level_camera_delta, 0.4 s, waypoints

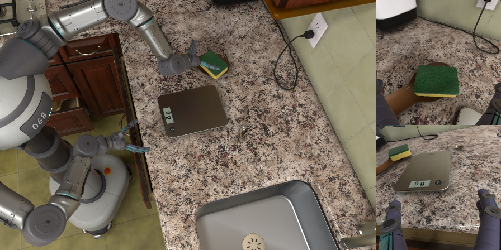R -104 887 360, 82 41 41, 40 11 -91, 83, tips 0 -50 96, 8 50 97, -8 49 96. L 103 852 644, 68 45 58, 65 0 -76, 83, tips 0 67 85, 8 -67 86, -8 -64 87. Camera 978, 4 91 41, 100 -5 0

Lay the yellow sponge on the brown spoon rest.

done
